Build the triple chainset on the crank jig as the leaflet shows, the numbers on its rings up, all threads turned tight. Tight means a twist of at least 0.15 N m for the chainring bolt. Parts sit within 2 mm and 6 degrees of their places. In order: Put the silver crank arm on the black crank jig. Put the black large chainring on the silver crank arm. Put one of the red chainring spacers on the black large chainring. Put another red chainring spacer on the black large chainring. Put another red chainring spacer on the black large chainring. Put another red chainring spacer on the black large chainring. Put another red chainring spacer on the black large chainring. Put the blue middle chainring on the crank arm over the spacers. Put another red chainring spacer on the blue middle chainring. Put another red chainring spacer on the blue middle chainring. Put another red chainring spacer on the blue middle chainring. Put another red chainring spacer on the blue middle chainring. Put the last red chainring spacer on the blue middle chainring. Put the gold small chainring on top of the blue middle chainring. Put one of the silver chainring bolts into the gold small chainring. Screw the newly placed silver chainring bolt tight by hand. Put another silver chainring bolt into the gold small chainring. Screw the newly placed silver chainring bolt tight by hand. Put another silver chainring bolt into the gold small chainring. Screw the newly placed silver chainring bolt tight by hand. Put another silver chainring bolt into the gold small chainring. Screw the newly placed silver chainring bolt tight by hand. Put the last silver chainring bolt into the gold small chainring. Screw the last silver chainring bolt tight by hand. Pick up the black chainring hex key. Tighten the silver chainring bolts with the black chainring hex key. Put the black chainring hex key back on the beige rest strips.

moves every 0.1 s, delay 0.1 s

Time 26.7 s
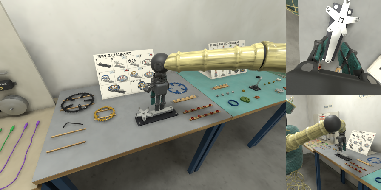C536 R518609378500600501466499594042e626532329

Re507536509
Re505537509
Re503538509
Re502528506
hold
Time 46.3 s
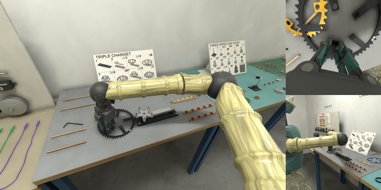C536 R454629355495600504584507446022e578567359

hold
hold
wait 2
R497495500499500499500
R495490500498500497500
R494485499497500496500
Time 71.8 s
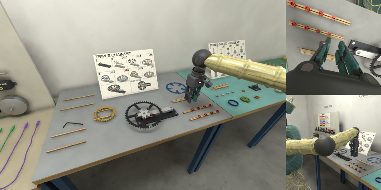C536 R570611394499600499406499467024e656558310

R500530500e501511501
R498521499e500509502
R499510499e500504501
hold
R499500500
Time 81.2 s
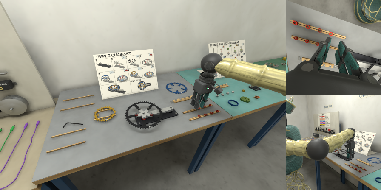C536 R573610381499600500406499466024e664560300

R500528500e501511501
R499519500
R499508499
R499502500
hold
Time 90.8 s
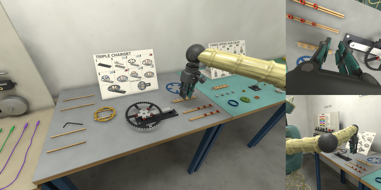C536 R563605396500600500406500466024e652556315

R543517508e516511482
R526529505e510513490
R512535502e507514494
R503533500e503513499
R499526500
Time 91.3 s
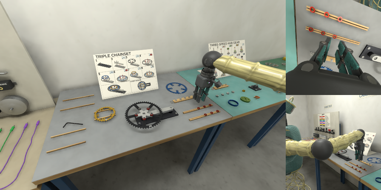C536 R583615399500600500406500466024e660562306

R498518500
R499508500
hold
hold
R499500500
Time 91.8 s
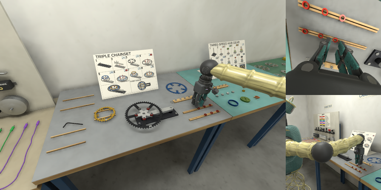C536 R583624400500600500406500466024e660565307

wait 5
R500504499500500500497
R500507499
R500507499
R499505499
hold
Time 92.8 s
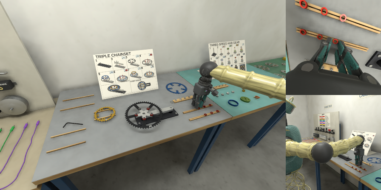C536 R583627399500600500406500466021e660565306

hold
R500500500500500500489
hold
hold
hold
hold
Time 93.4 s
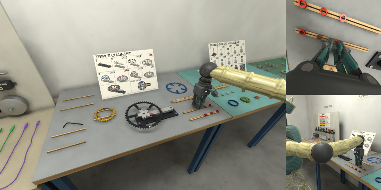C536 R583627399500600500406500466014e660565306

R499499500500500500495
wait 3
R499491500
R498480499e500495499
R491467498e497490502
R481462497e493484506
R463467495e486484515
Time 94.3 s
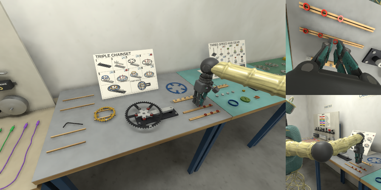C536 R582621399500600500406500466014e660563307

R448479492e480488523
R439490492e475490528
R436497491e473493529
R435500490e470494530
R435500491e467492530
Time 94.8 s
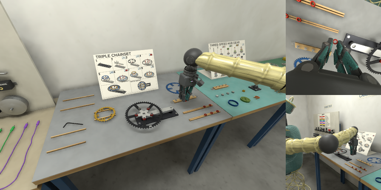C536 R555609395501600500406501466014e648556319

R435500491e464492530
R435500490e460494531
R436500490e460495529
R436500490e457494528
R438500491e457493525
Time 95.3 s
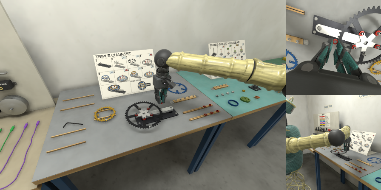C536 R519609389501600500406501466014e627552336

R444500492e459495522
R456501494e466498517
R470503496e477500511
R485505497e488503506
R495507499
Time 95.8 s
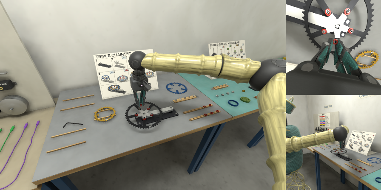C536 R493610385501600500406500466014e607550347

R500505500
hold
R500499500501500500500
hold
R500500500
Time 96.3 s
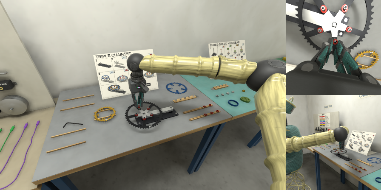C536 R491612385500600500406500466014e606551347

hold
hold
hold
hold
R501500500
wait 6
R499501500
R499502500
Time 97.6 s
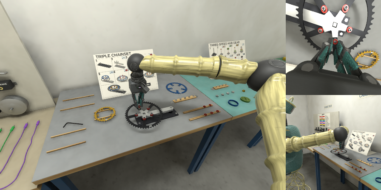C536 R492612385500600501406500466014e606551347

R500503500
R500502500
R500502500
R499502500
R499503500
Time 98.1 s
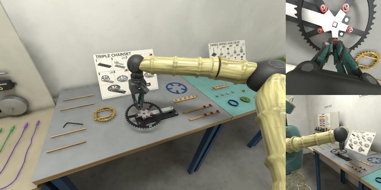C536 R492613385500600501406500466014e606551347

R500504500
R500505500
R500506500
R500504499500500500510
R499502499500500500507
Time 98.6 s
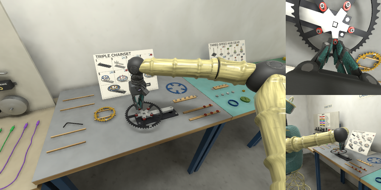C536 R492616385500600501406500466014e606552348

R499500500
hold
R500500500
hold
hold
R500490500e500500500
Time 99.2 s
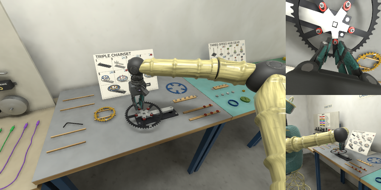C536 R492616385500600501406500466021e606552348

R502481502
R511478512500499500500
R522480524500498500500e510494494
R534488537500497500500e515501493
R541496545500496500500e516507494
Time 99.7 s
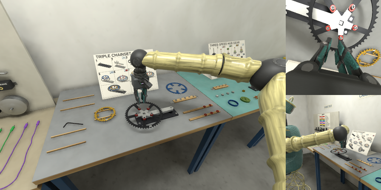C536 R497608391500600501406500465021e609549346

R544499548500496500500e514508495
R544500549500497500500e511507496
R544500548500497499500e508506497
R544499548501496499500e504505499
R544499549501496500500e502505500
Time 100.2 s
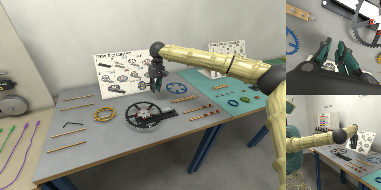C536 R520607416500600499409499459021e616553343

R544500549501496500500e498504502
R543500549501496499500e493505505
R543500549501496499500e489506507
R543500549501496499500e485504508
R542502547501496499500e481505510
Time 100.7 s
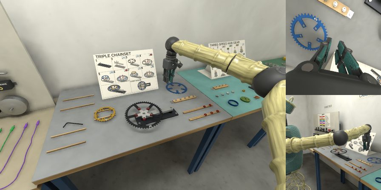C536 R544606443499600499412499452021e613556345

R532513537e483511510
R522526526502498499500
R511533513
R504531504501500499500
R499523500
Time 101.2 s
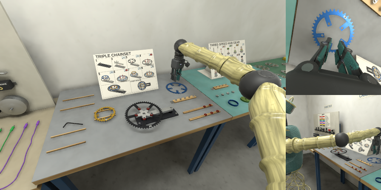C536 R559616460499600500415499448021e606562349

R498514500
R499507500
hold
hold
hold
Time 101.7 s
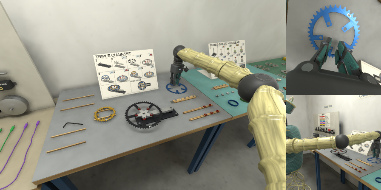C536 R559623461500600500415500448021e607565350

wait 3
R495500496500503500508e502504500
R490500493500508500522
R485501489500513500500
R481501487500516500518
R481502487500515500500
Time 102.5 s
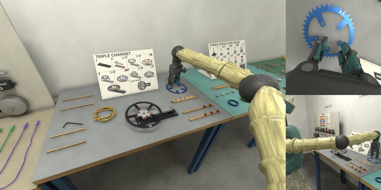C536 R556623458500600500409500458043e608565349

R484502489500513500503
R490504493500508500500e502505500
R495505497e501506500
R499505500500501501500
hold
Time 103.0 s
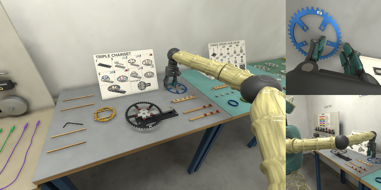C536 R549625453501600500403501476055e609566349

hold
R499499499
hold
hold
hold
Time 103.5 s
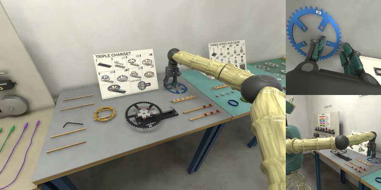C536 R549626453500600500403500477055e610565348

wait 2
R500504500
R500508500
R500509500
R500507500
R500505500
R499504500
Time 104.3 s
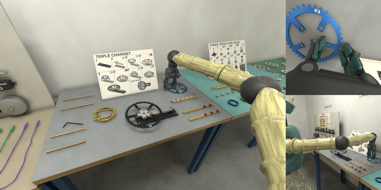C536 R549629453500600500403500477055e610567348

R499503500
R499505500
R500506500
R500508500
hold
R500508500500500499490
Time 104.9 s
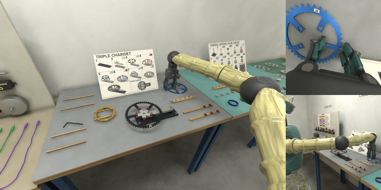C536 R549630454499600500403500477055e610567349

hold
hold
hold
hold
hold
R502499500
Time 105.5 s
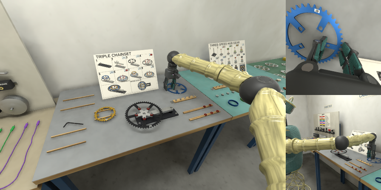C536 R549630454499600500403499477047e609567349

R501487500e502496498
R497468496e502486497
R491454488e503478496
R482454476500499500500e508477493
R474464466500498500500e511479491
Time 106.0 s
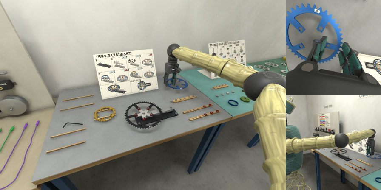C536 R546616450500600501403500477047e610562348

R467479455e513485491
R461491448499498500500e512492492
R458497445499498500500e509494494
R458500445499498500500e505494496
R458501444499498500500e502496498
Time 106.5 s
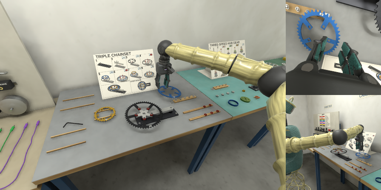C536 R527607424500600501404501473046e617554343

R457502443499497501500e499497500
R465501454e497497501
R483500478
hold
hold
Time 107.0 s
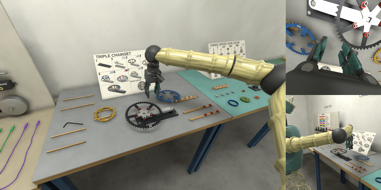C536 R512607403500600501405500470046e617552343

R500500500500500500500
R499499499
hold
hold
hold
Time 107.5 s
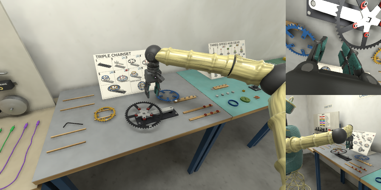C536 R512607403500600501404500470046e617552342

hold
hold
hold
hold
hold
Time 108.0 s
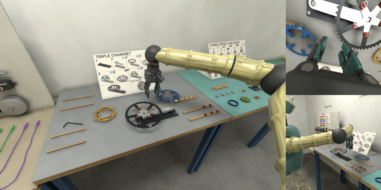C536 R512608403500600501404500470046e617552342

hold
hold
hold
R500500500500499500500
R502500502500493500500
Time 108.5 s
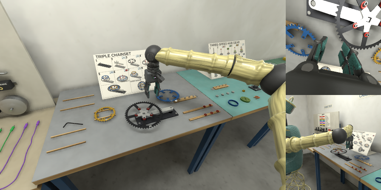C536 R512608403500600501405500470046e617552342

R505500503500486499496
R509500505499477499500e503507500
R511500507498468499494e504509500
R514501510497461500500e505508499
R516501510497456500497e505508499
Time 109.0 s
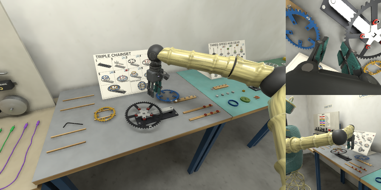C536 R516608405501600499425500434039e618554342

R516501510498455500500e505509499
R516501511498454500497e504508499
R516501511497453501500e504508499
R516501510497454501497e504507499
R516501510497455501500e502507500
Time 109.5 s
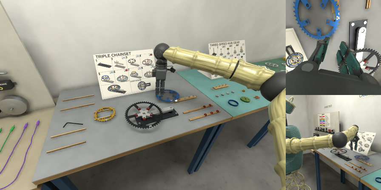C536 R525608411501600495501495400032e620559342

R516500511497454501497e503507499
R516501511497454502500e502507500
R516501510497454502496e502507500
R517501510496454503500e501505500
R516501511496455503500e500501500
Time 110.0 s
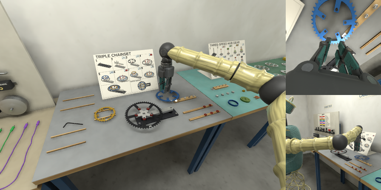C536 R534609417503600492577492436024e621562342

R514507509497459503500e501492498
R511514507498465503500
R507522505499479502500
R503529502499493500497
R500524500500499500500e501511501
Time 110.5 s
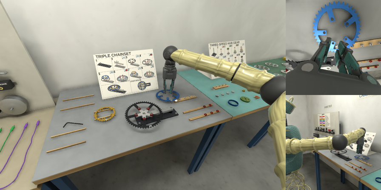C536 R540616421504599489599495490024e622562341

R499515499e502509500
Re502506500
R500502500
hold
R499500500
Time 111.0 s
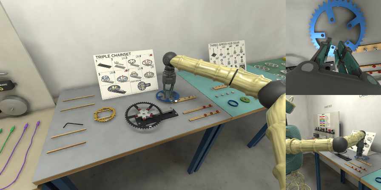C536 R540623421504599489599495490021e623567342

hold
hold
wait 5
R500502498500500498500
R500505497501500497500
R500507497
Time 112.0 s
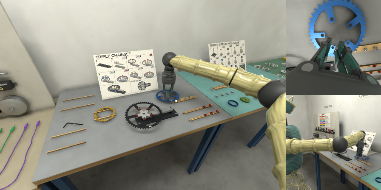C536 R540624421505599489599493490021e622567342

R500507498
R500506499
R500504500500500499500
R500503500
R499503499
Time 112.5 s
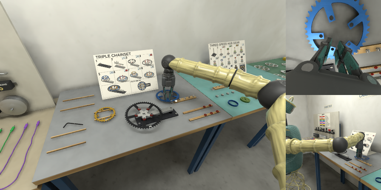C536 R540627420507599490599492489021e623567342

hold
R500501500
R500500500500500500479
hold
hold
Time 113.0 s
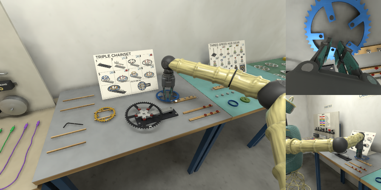C536 R540628420507599490599492490016e623567342

hold
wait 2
R499495500
R499489501
R499481501502500501500e503495497
R499476500504500503500e507495495
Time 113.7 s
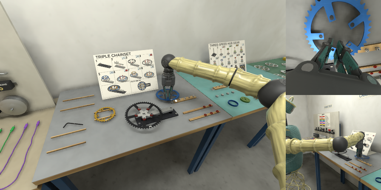C536 R540625420507599490599492490015e622566342

R500472498505500504500e511492492
R498470495505499504500e511488491
R490475485504498503500e509489492
R481480474503498502500e508492493
R474490465502498501500e505495496
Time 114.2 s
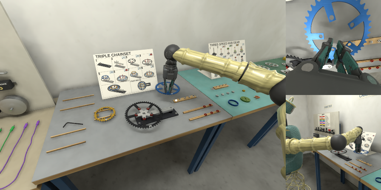C536 R537610416501600499600499491015e627561338

R471497460500497501500e502496498
R470500458499497500500e498498501
R469500458499497500500e497499502
R468500457499497501500e495497503
R469500458499497501500e493497504
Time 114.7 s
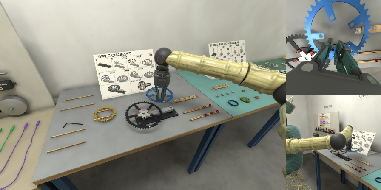C536 R522609394500600500600500496015e628559337

R470500459500497500500e492498505
R469501458500497500500e488497507
R469500458499497500500e486495508
R471500460499497500500e485494508
R477504469e486500508
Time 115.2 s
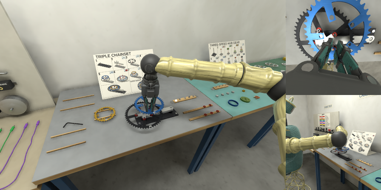C536 R506609371500600501600500502015e623557340

R484508479499499500500e492503506
R492509490
R497509497
hold
hold
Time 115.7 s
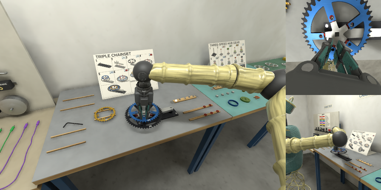C536 R500613363500600500600500503015e619557343

hold
hold
R500500500
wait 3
R500501499
R501502499
R501502500499500501500
R500502500
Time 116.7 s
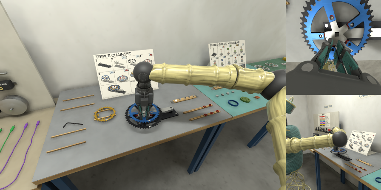C536 R500613363500600500600500503015e619557342

R500502500
R499502499
R499502500
R500503500
R500504500
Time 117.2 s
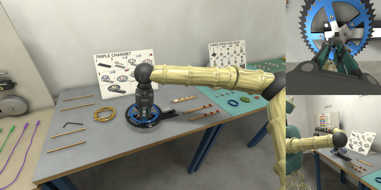C536 R500614363499600499600501503015e619558342

R500504499
hold
hold
hold
R499500500500500500510
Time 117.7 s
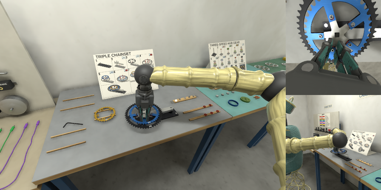C536 R500616363499600499600501503015e619559342

R499500500500500500506
hold
hold
hold
hold
R500490500e499499500
